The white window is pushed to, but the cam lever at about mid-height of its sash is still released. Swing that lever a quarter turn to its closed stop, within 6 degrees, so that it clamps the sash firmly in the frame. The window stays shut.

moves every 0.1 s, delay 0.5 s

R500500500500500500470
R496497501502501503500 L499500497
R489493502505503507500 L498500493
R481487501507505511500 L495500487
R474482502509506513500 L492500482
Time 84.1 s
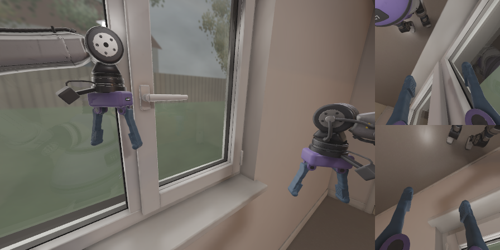C513 R584569328500600500403500522100e622526259 L451532330500600500402500522100e387496286

R469477502510507514500 L491500478
R465474502510507515500 L490499475
R462472502510506515500 L490500475
R460470502510506515500e499493497 L491500476
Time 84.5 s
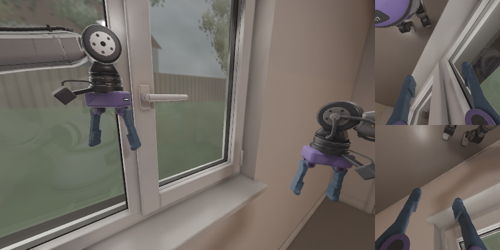C513 R580567329493600505404492525070e623526258 L450532328500600500402500522100e386496285

R458469502510507514500 L493500481
R457468502509507514500 L495500487
R457467503509506514500 L497500493
R458468503509505514500
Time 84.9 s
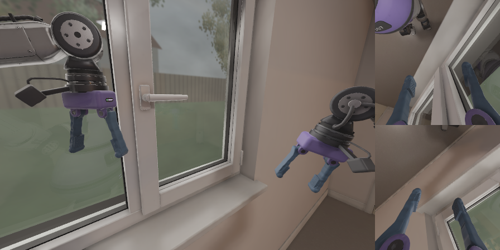C513 R566556330473594522411467532070e625527255 L446532318500600501402500522100e380498279

R458468503509505514500e491488505
R457467504510506513500
R457468504509506513500
R457468505509506514500
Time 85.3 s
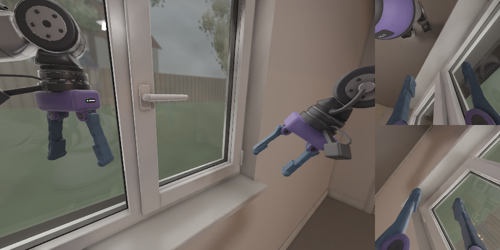C512 R547542331458582539424445534070e623523255 L443532310500600501402500522100e375500275

R458469506510506514500
R458469507510506514500 L500500500
R458470509510506514500e477480508
R459472511510507515500
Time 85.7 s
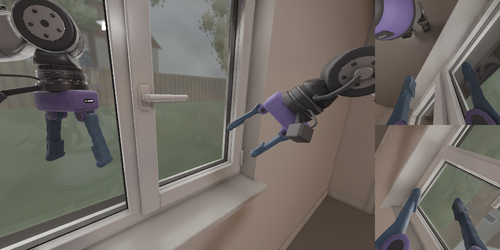C512 R528527333447565554440426530070e619518258 L443532310500600500402500522100e375500275

R462475515511507515500
R467480520511507515500
R473487523510507515500
R479494526510507515500
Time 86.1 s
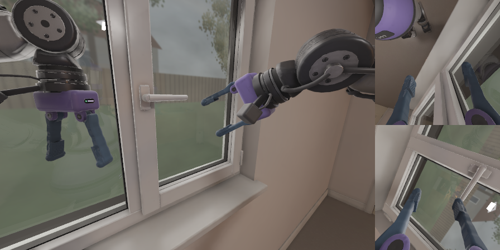C512 R509513336441545567460412523070e611511263 L443532310500600500402500522100e375500275

R486497525509506513500
R490499520507505509500
R494499513505503505500
hold
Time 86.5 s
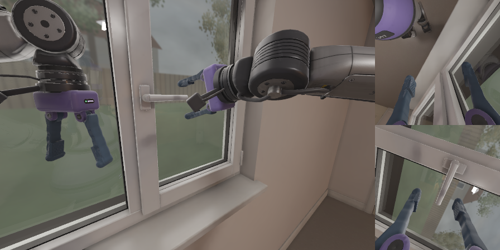C512 R492503344441520579482402512070e599505268 L443532310500600500402500522100e375500275

hold
hold
hold
hold
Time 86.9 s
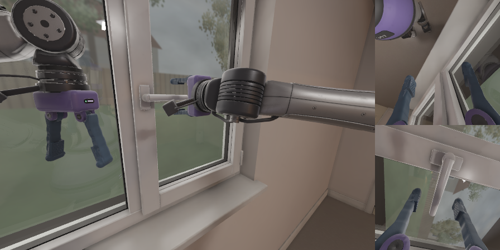C513 R486502353446502584499400501070e591513279 L443532310500600500402500522100e375500275

R501501501
hold
hold
hold
R502501507500500501460
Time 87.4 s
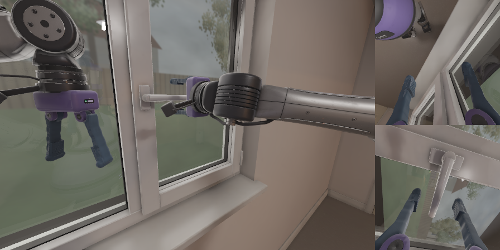C513 R486502354446500584500400500070e590515280 L443532310500600500402500522100e375500275

R504502513499501501460
R503502509499500500460
R501501503500500500460
R501500500500500500460
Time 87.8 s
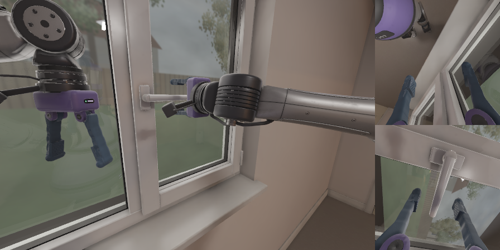C513 R486502354446500584500400500070e590515280 L443532310500600500402500522100e375500275

R500500499500500500470
hold
hold
R497513502496500507500
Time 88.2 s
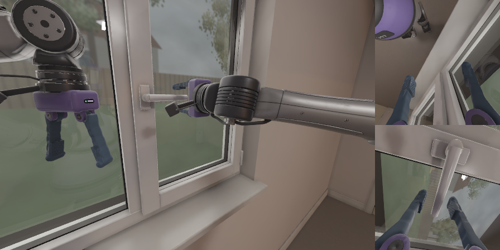C513 R487503357446500584500400500033e590516281 L443532310500600500402500522100e375500275

R494524503491500514500e496525513
R492531502487500516500
R490533501487499516500
R488532499487499515500
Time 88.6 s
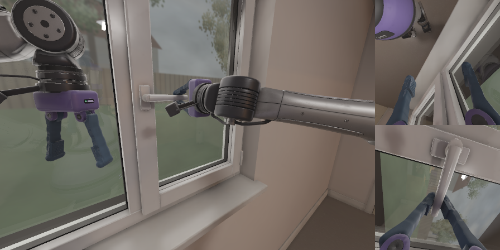C513 R487502357447500585500400500009e590516281 L443532310500600500402500522100e375500275

R487530498487498515500
R485529497487498514500
R484527495487498514500
R482526494487498514500
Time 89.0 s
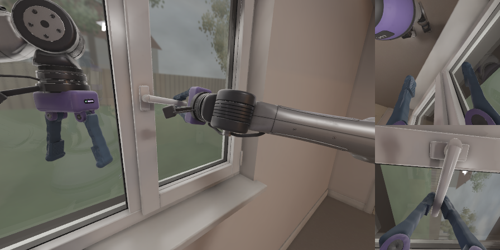C512 R486507358448497585520402509009e589524285 L443532310500600500402500522100e374500275

R481525492487498515500
R479524491488497515500
R478522490488497514500e486522506
R477520488488497514500e486519505
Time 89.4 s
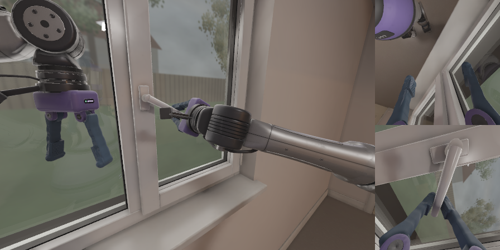C512 R484514356448497585543413524009e587535289 L443532310500600500402500522100e374500275

R476519487488497514500e483523505 Le499501500
R475517486488497515500e484518504
R474515484489497515500e491491502 Le500501502
R474512484489497514500e497469500
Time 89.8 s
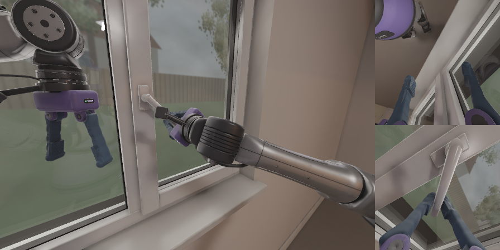C512 R480519354449498586563431536009e583546292 L443532310500600500402500522100e374500275

R473510483489496514500e496462498
R472508482489496515500e492467498
R472506481489496515500e487479500
R471503480489496515500e484489502
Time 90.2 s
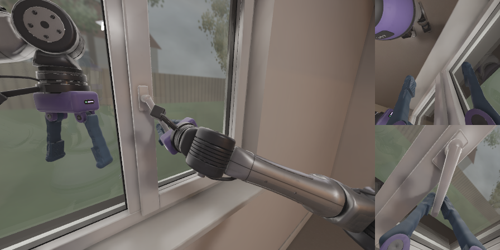C513 R475524351449498586577454545008e577554293 L443532310500600500402500522100e374501275

R472501480489496514500e482496503
R475500482493496509500e486497502
R479500484
hold
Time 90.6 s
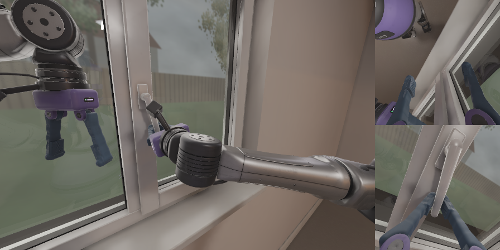C513 R470525347450499586585480549008e577539292 L443531310500600500402500522100e374500275

R483499487
R489499493
R495500499
R496500501
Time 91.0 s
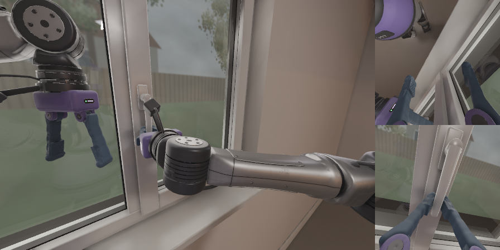C513 R466526345450500586586501550008e573536293 L442532310500600500402500522100e373500275

hold
hold
hold
R497500501500500501540
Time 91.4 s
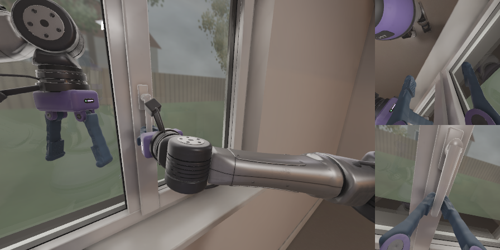C513 R467526345448500585585500552008e574536293 L443532310500600500402500522100e374500275

R497500501500499501540
R497500501500499500540
R497500501500500500540
R499499500500500501525
hold
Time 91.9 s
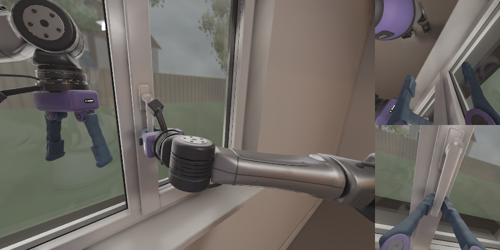C512 R467526345447500585585500553008e575537293 L443532310500600500402500522100e374501275

R502500499
R508500490e509495497
R515500479e515494495
R519499472
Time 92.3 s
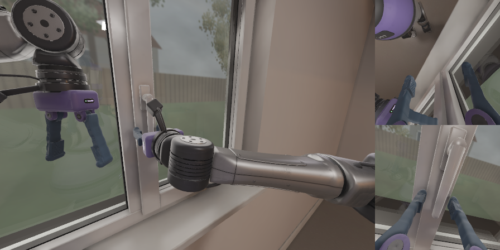C513 R466526345447500585585500553050e575537293 L443532310500600500402500522100e375501275

R521499469
R521500468
R519501470
R512500481
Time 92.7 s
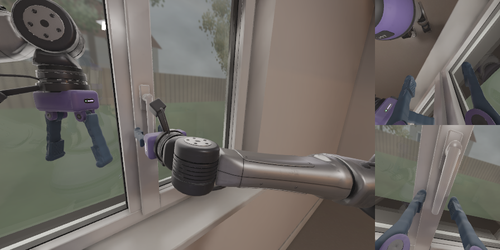C513 R469526342446500584584501554050e577536292 L443532310500600500402500522100e375500275

hold
hold
hold
hold
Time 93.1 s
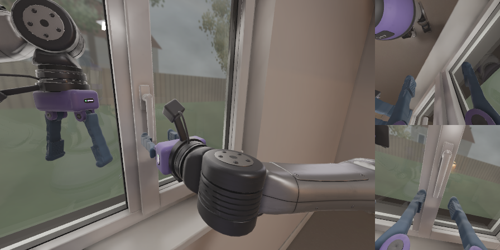C513 R478526328446499584584501554050e586536290 L443532310500600500402500522100e375501275

hold
R499500499
R499499499
hold
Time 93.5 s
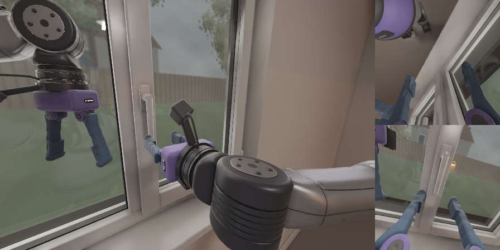C513 R480526325447500584584501553050e588536289 L443532310500600500402500522100e375501275

hold
hold
hold
hold
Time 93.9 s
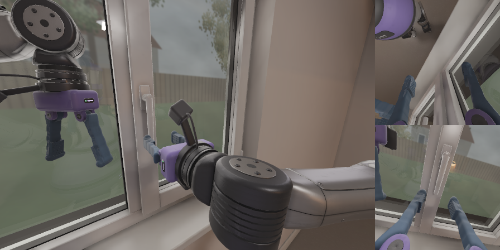C513 R479525325447500584584501553050e588536289 L443532310500600500402500522100e375500275

hold
hold
hold
hold
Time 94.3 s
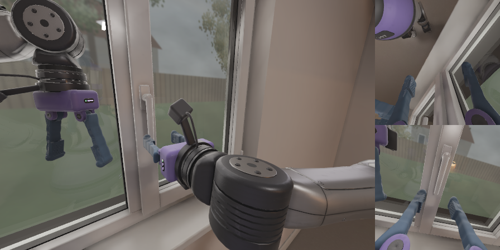C513 R479525325447500584584501554050e588536289 L443532310500600500402500522100e375501275

hold
hold
hold
hold
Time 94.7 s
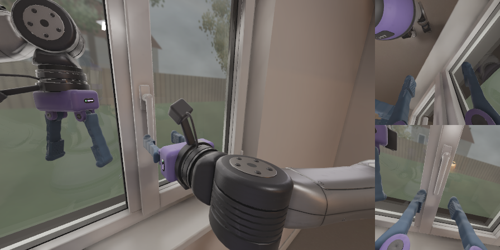C513 R479525325447500584584501554050e588536289 L443532310500600500402500522100e375501275

done
